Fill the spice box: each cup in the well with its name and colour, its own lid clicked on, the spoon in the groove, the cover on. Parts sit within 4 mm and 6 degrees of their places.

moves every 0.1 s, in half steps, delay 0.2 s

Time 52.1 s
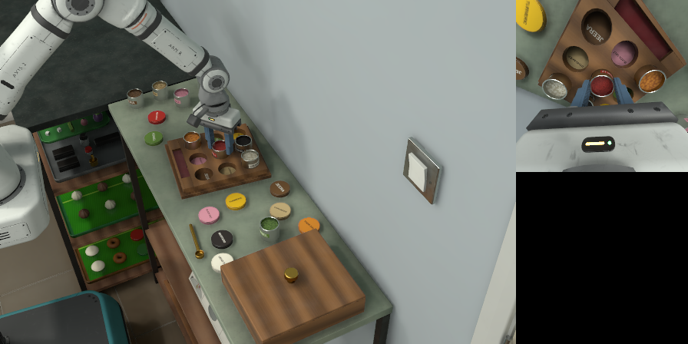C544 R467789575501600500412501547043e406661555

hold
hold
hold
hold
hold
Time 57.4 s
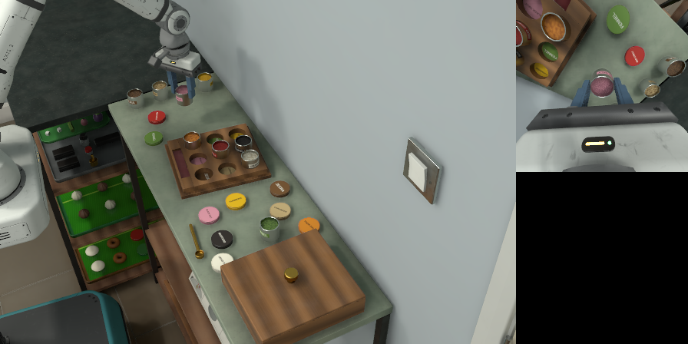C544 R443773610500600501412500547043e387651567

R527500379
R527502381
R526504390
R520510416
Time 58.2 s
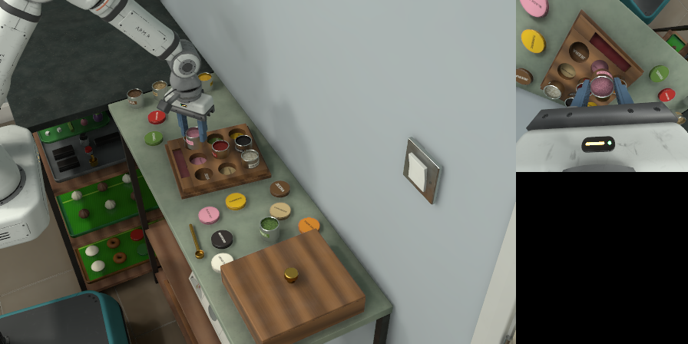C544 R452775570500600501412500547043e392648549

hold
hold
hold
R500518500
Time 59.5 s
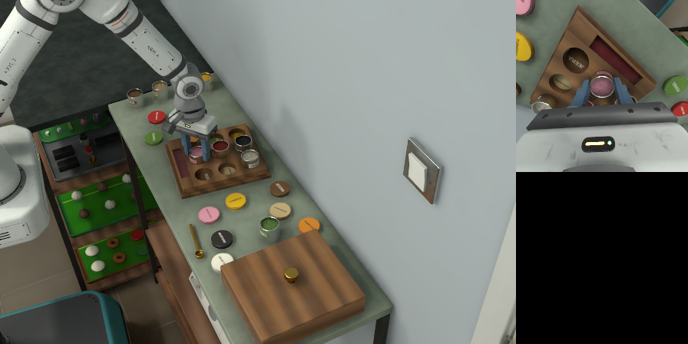C544 R452789570500600500412500547043e399654552

hold
hold
R500502500
hold
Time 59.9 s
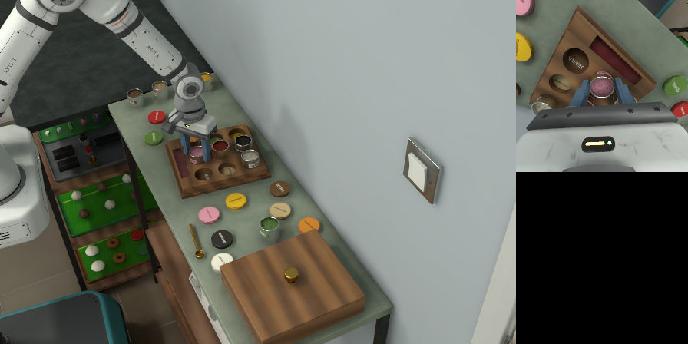C544 R452789570500600500412500547056e399655552

hold
R501486498
R502466497
R515454478
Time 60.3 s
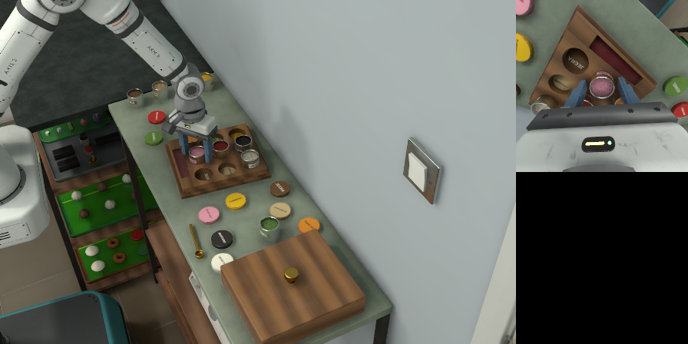C544 R452789570499600500412500547058e399654552

R535458449
R558474423
R570488408
R573498402
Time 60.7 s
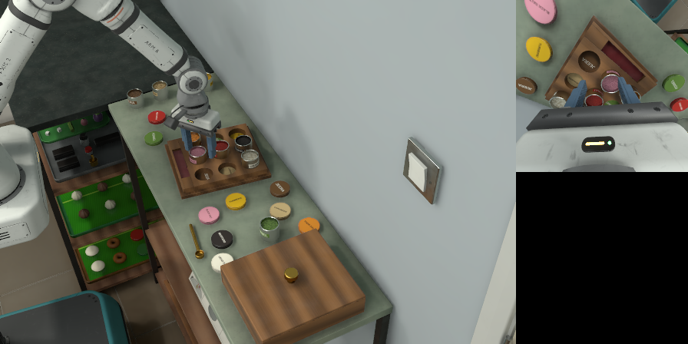C544 R459781561500600500412500547058e398652546

R574500400498500499500
R574500400
R573498402
R573498402
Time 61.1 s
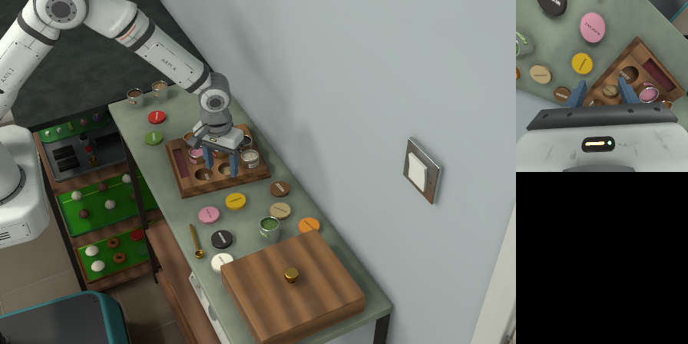C544 R473781542500600500412500547058e405657536

R575498401
R574500403
R570504405
R559508419
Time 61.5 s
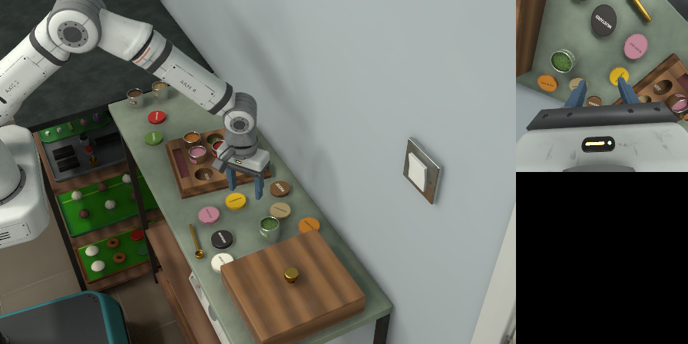C544 R488780522499600500412499547058e413665526

R542512444
R525512469
R509510489
R502508497
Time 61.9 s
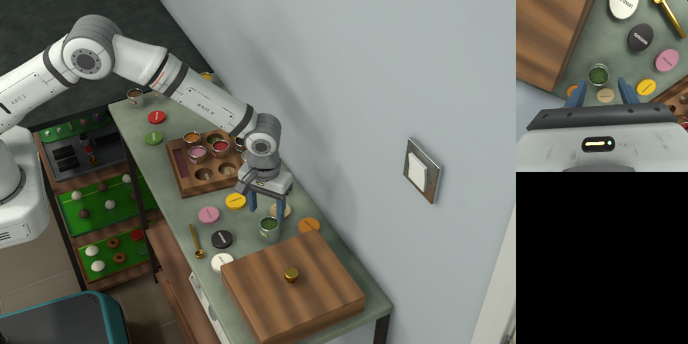C544 R497783509500600500412500547058e419673520

hold
hold
hold
R498518499
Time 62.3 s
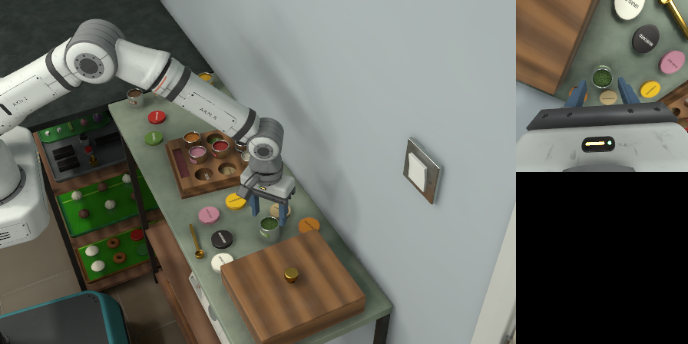C544 R497784509500600500412500547058e419674520

R500536497
R500544497
R498532499
R497518500
hold
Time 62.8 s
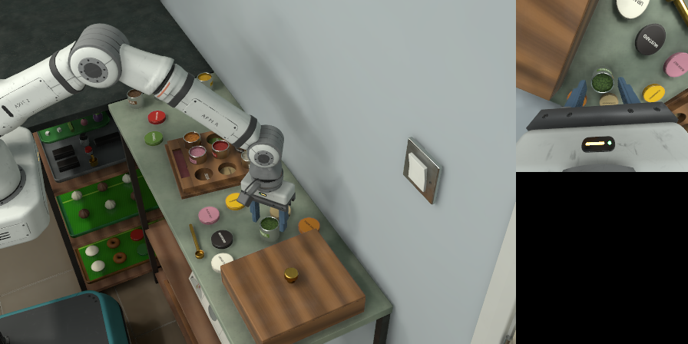C544 R497790509500600500412500547058e421678519

hold
R500498500500500500474
hold
hold
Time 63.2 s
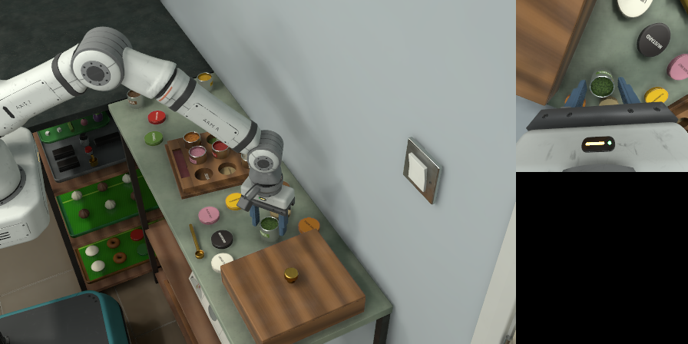C544 R497792509500600500412500547058e422678519

R500500500
hold
hold
hold
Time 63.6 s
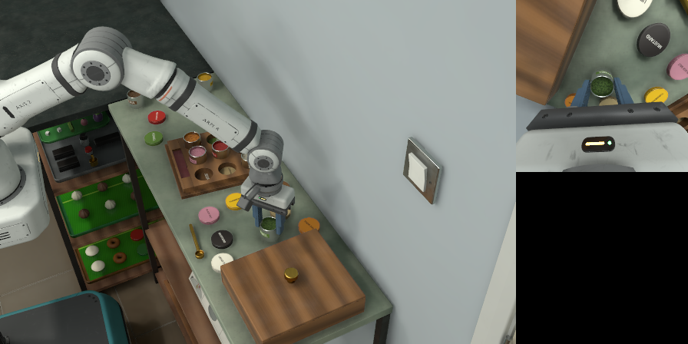C544 R497792509500600500412500547043e422678519

hold
R499478502
R498454506
R492430519
R483426535
R474434556
R466450575
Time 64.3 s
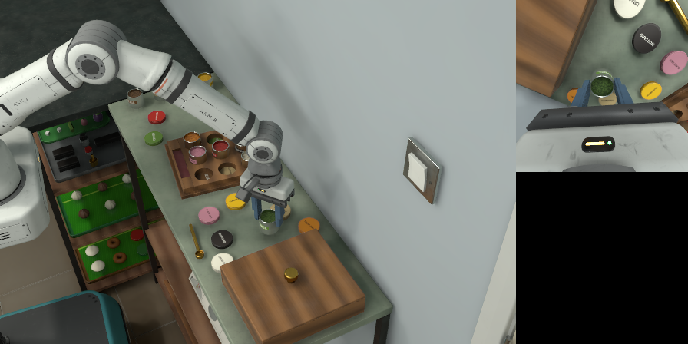C544 R496782511500600500412500547043e417671521

R458470592
R455484602
R453494608
R452498610
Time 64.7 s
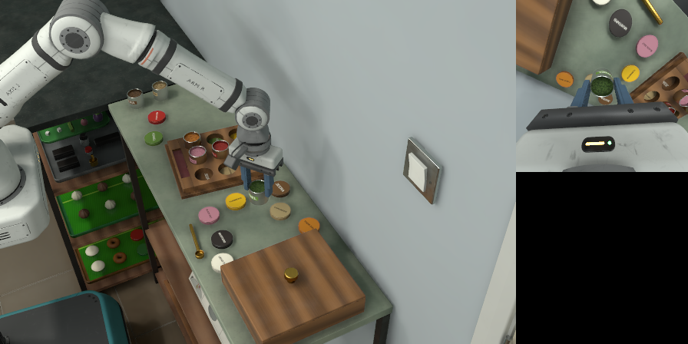C544 R489773527500600500412500547043e410662530

R452500610
R451500607
R453500608
R453498608
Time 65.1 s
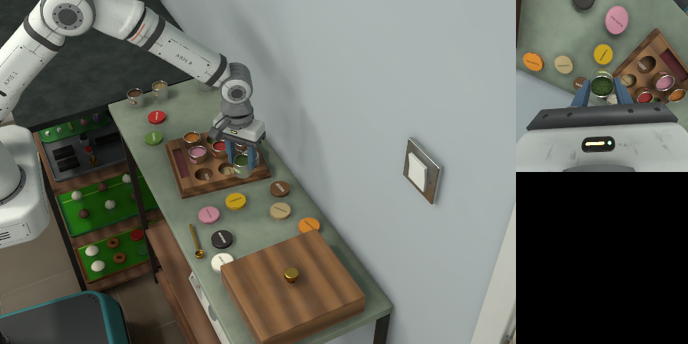C544 R480773549500600499412500547043e405657541

R452500610
R451500607
R454502604
R457504596
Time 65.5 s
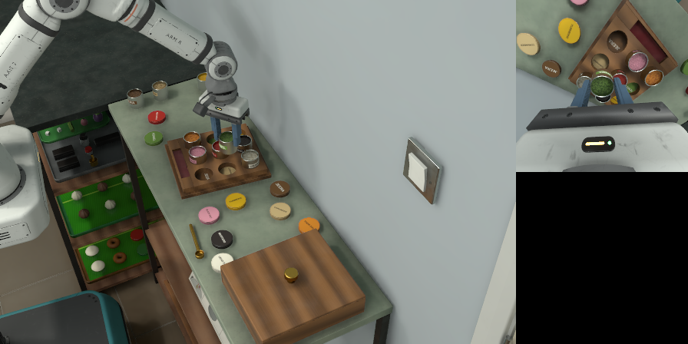C544 R470773570500600499412500547043e400655551

R469510572
R480512545
R492512519
R498510506
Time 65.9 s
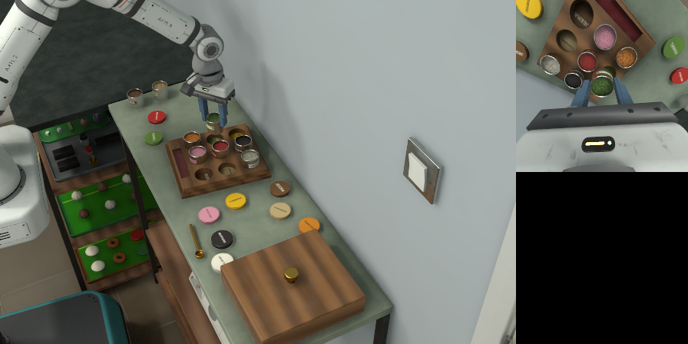C544 R463775587500600499412500547043e397655559

hold
hold
hold
R500518500
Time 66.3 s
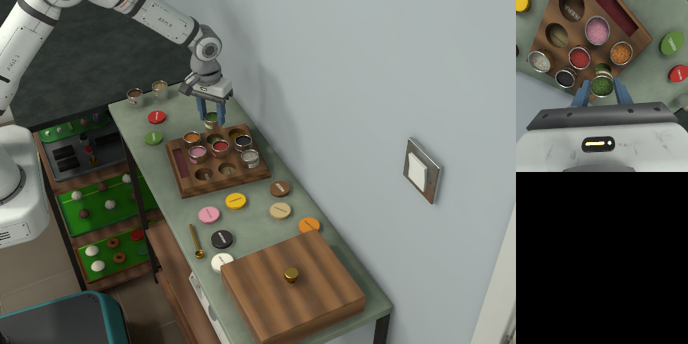C544 R462776589500600499412500547043e398656560

R500538500
R500550500
R500548500
R500540500
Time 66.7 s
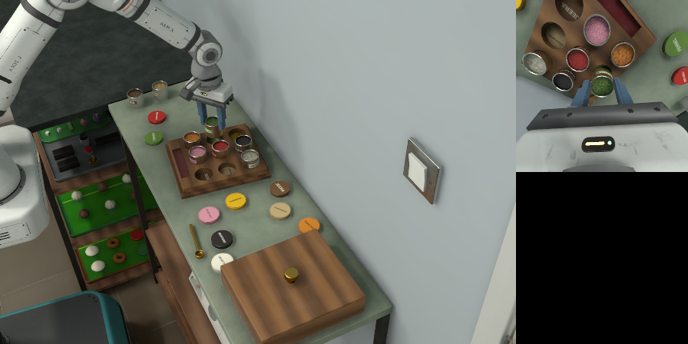C544 R462782589500600499412500547043e401659561

R500530500
R500516500
hold
hold
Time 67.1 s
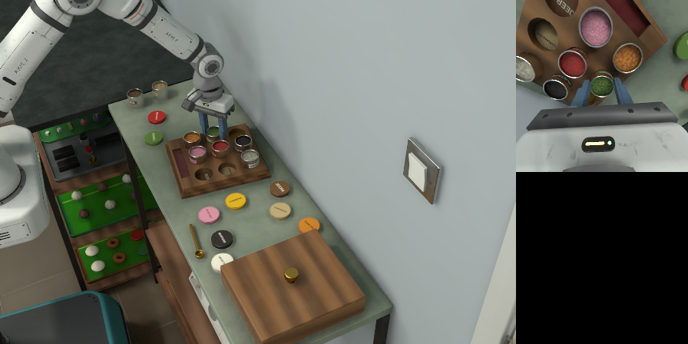C544 R462789589500600499412500547043e403662562

R500504500500500500515
hold
hold
R500500500
hold
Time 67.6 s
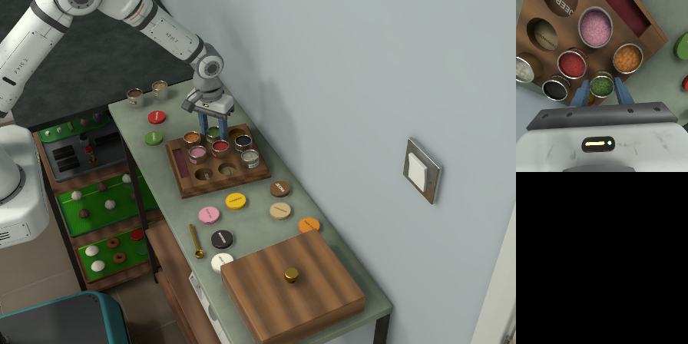C544 R462789589500600499412500547054e404662562

hold
R499488502
R499468502
R494456521503500500500
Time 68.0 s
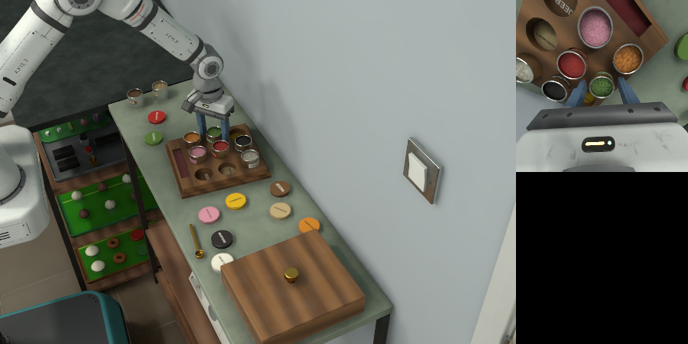C544 R462789589500600499412500547058e403662562

R490458551504500498500
R485472583504500498500
R481488602505500497500
R477498609507498498500
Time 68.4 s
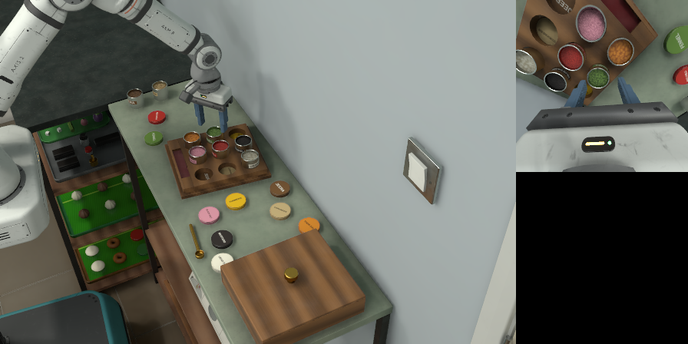C544 R461781596501600501412500547058e399659564

R478500612507498498500
R478498612505500497500
R478500612505502497500
R478500612507500498500
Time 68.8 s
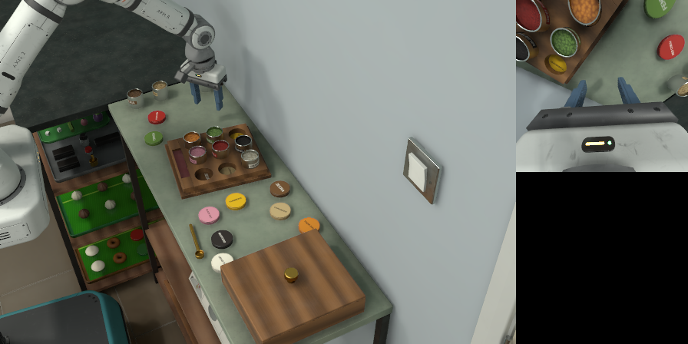C544 R457781617503600505411500546058e396662575

R478500612507500498500
R478500608507500498500
R479504604
R484508584504500498500
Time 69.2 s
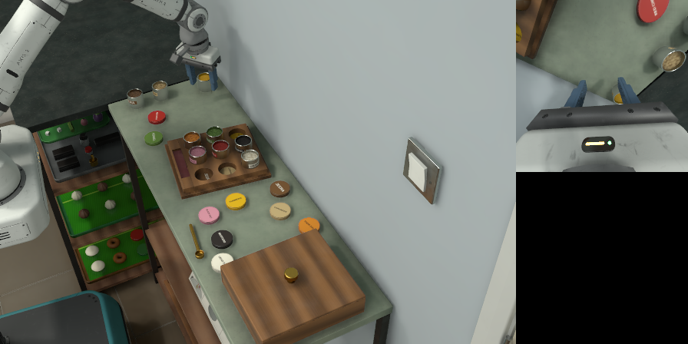C544 R453781640505600508412500547058e393668585

R490512558
R494512531
R499510512
R499508502
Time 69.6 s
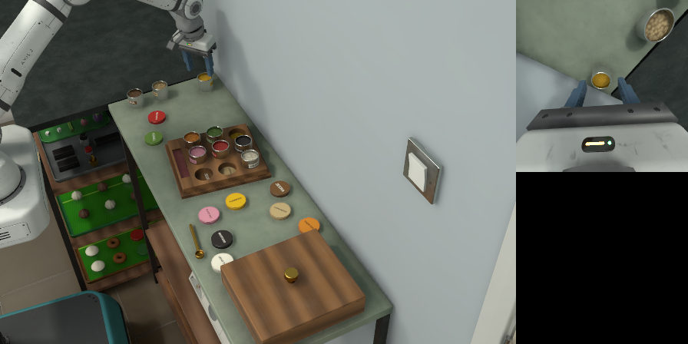C544 R450783655506599510412500547058e392674592

hold
hold
hold
R500500500
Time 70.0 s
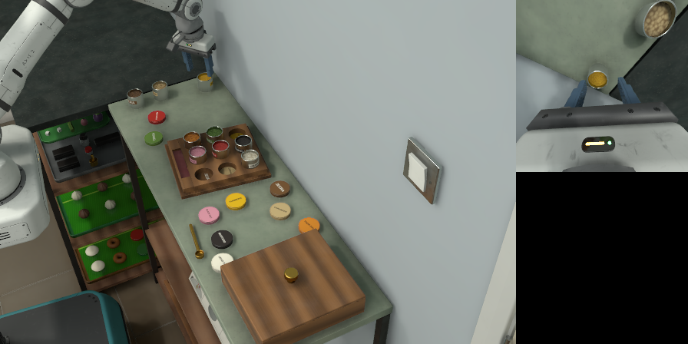C544 R450784656506599510412500547058e392675592

R502500501
R510506500
R518514499
R517526498
R508534499
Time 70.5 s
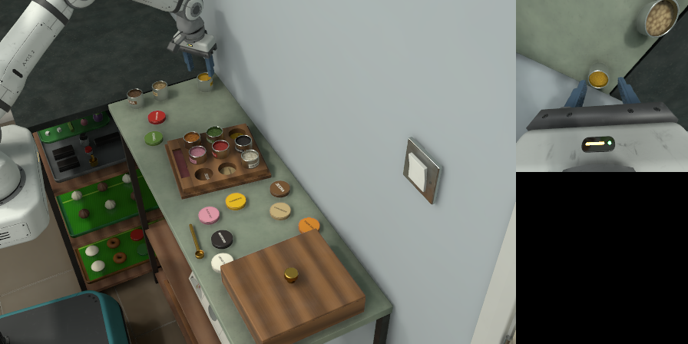C544 R452785656506599510412500547058e394676593

R502532501
R500524500
R500514500
hold
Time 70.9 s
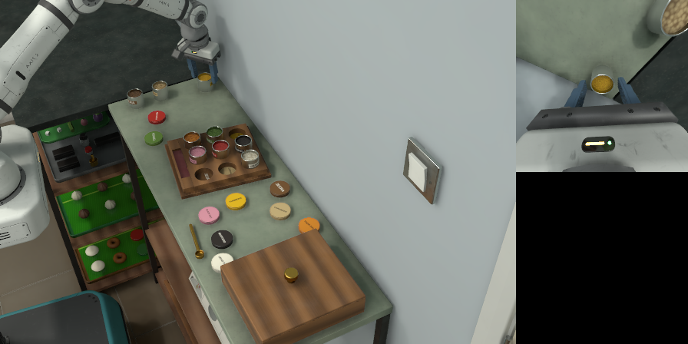C544 R453791656506599510412500547058e395680594

hold
R500498500500500500474
hold
hold
hold
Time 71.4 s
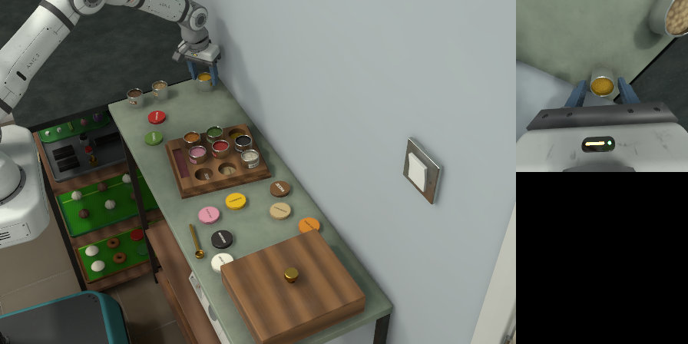C544 R453792656506599510412500547054e396680594

hold
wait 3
R500478497
R502454491
R509428476
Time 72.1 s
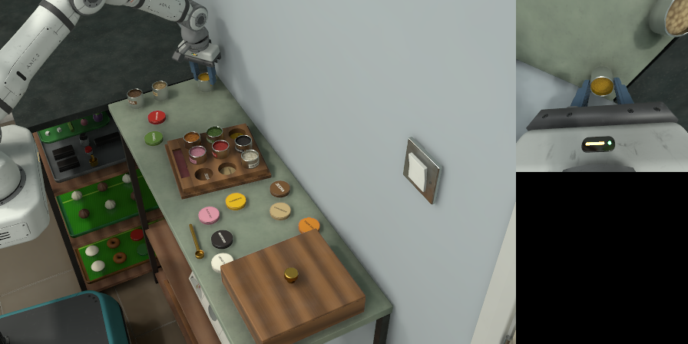C544 R453792656506599510412500547043e395680594

R515422458
R526432434
R533452414
R539474399
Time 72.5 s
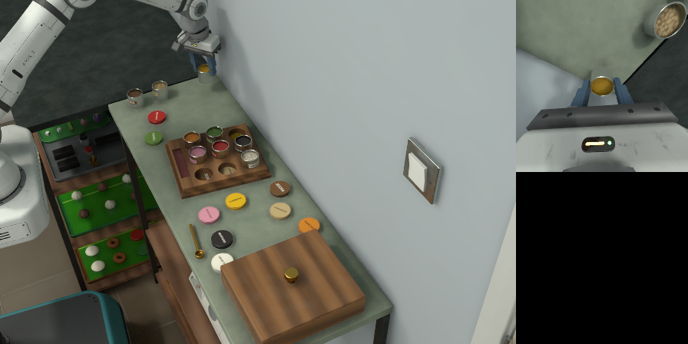C544 R455778650506599511412500547043e394670587

R543486394
R544496389
R545498388
R545500388
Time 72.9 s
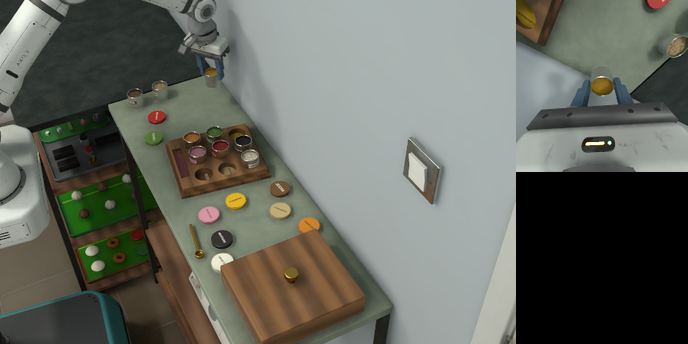C544 R463773630505599511412500547043e397663575

R544500389
R542502393
R538504400
R528510425
